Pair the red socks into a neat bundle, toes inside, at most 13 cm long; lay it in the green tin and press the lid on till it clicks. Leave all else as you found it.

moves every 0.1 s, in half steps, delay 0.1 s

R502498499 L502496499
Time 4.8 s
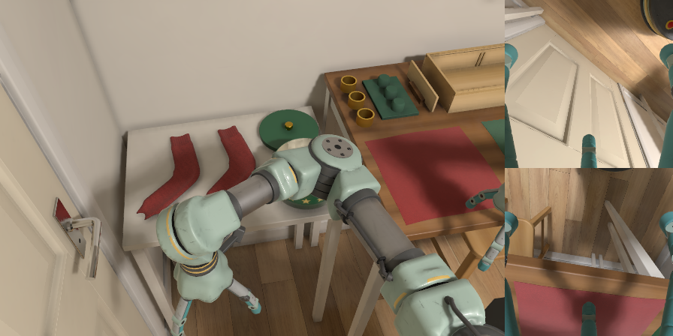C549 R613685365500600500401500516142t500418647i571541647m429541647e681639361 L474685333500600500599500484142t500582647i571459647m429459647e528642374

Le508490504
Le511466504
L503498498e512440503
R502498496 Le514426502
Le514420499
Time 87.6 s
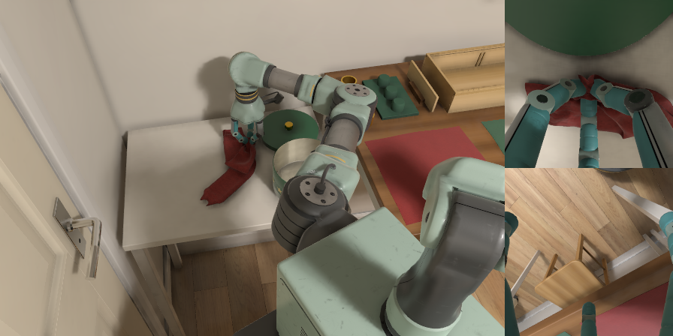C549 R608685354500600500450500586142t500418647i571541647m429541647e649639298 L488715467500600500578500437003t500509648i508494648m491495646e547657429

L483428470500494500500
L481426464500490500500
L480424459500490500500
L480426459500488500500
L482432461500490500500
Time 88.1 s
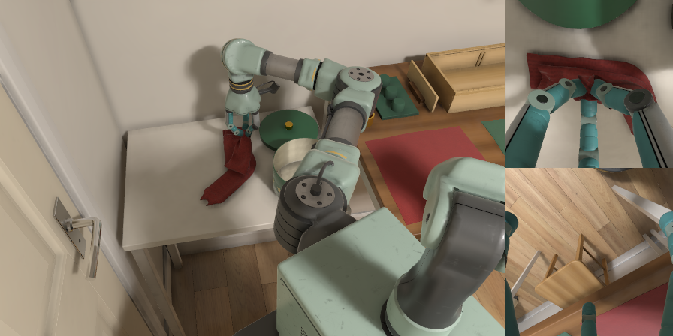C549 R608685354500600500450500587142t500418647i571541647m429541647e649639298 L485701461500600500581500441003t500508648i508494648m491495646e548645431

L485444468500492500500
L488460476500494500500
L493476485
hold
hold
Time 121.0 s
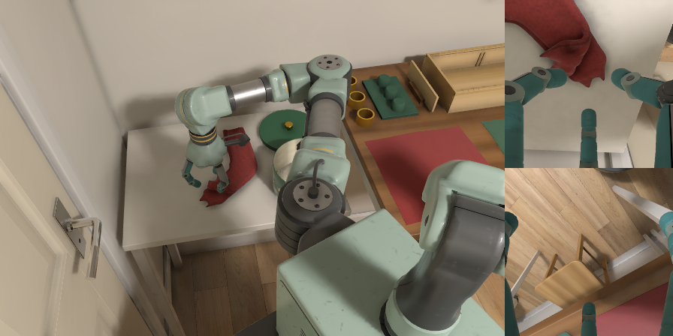C549 R608685354500600500450500587142t500418647i571541647m429541647e649639298 L466704420500600500569500427051t500534647i529483647m471483647e533643435

hold
L500498500t500508500i507496500m493496500
L500500503497498500500t500514500i513493500m488493500
L499502508496496501500
L498504514491496502500i507496500m493496500
L498506520488494502500
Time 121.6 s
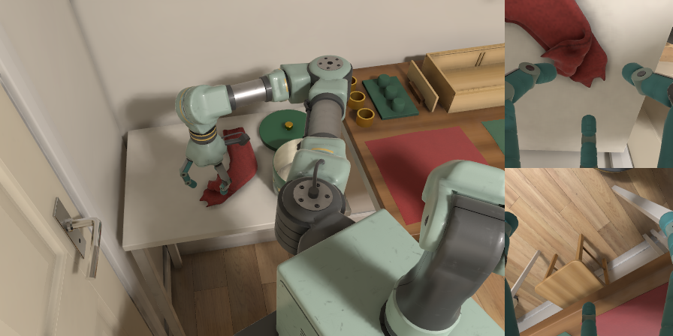C549 R608685354500600500450500587142t500418647i571541647m429541647e649639298 L465705421500600498570499428077t500547647i541477647m460477647e534645435

L497508522487494503500
L496508524485492504500
L495510522485492504500
L495512519488494504500
L497516515491496502500
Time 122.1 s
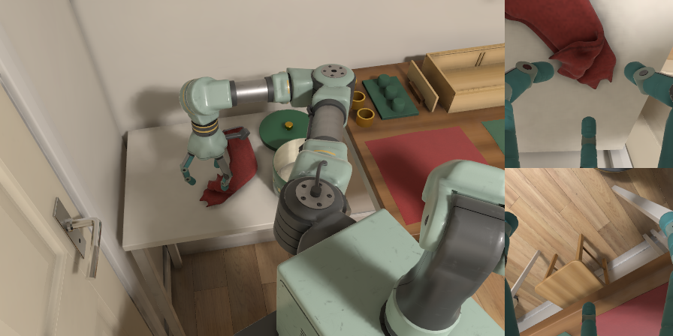C549 R608685354500600500450500587142t500418647i571541647m429541647e649639298 L465707426498599488573494432079t500548647i541476647m459476647e535650434

L497520510494498502500
L498524504496498501500
L499528498
L499528496
L499528493
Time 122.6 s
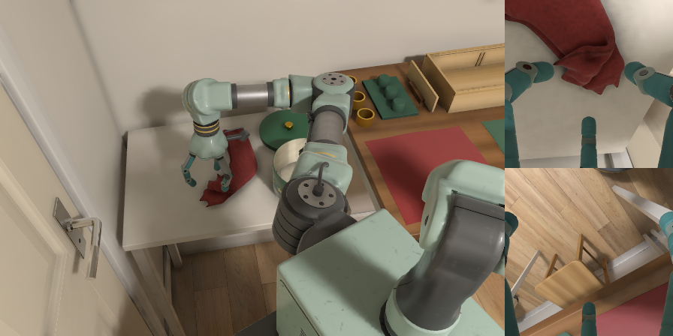C549 R608685354500600500450500587142t500418647i571541647m429541647e649639298 L465712427497599485574492433079t500548647i541476647m459476647e536655433

L498526491
L497522487
L495518484
L497508480
L494500477
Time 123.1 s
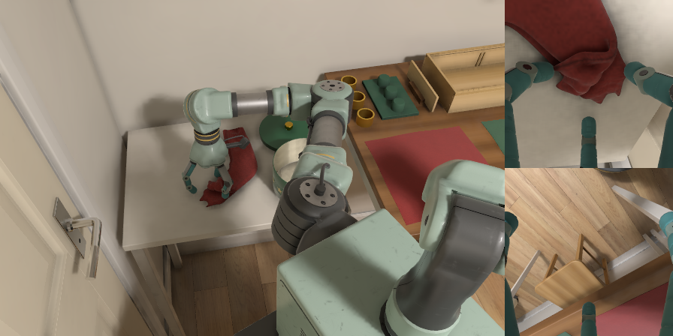C549 R608685354500600500450500587142t500418647i571541647m429541647e649639298 L464717425497599485574492433079t500548647i541476647m459476647e535658433

L494492474
L494488474
L495488471
L495488471
L496490473
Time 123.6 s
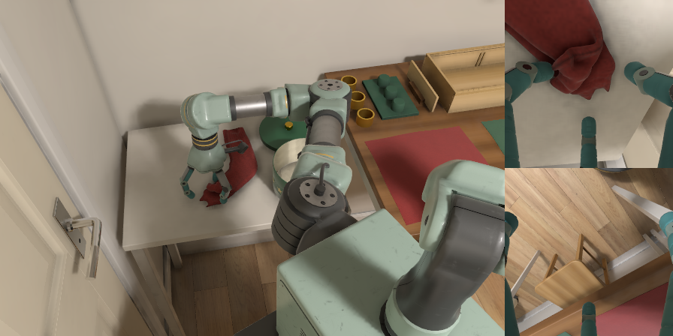C549 R608685354500600500450500587142t500418647i571541647m429541647e649639298 L463716420497599485574492433079t500548647i541476647m459476647e534657433

L495492478
L498494484
hold
L498496494
hold
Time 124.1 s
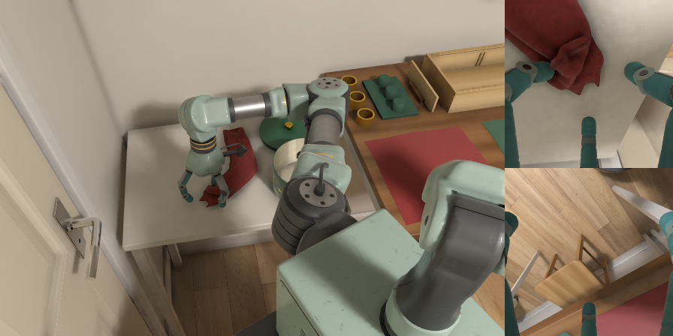C549 R608685354500600500450500587142t500418647i571541647m429541647e649639298 L463715418497599485574492433079t500548647i541476647m459476647e534657434

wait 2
L499498496
L499496493
L497496487
L496494483
L494492477
L494492474
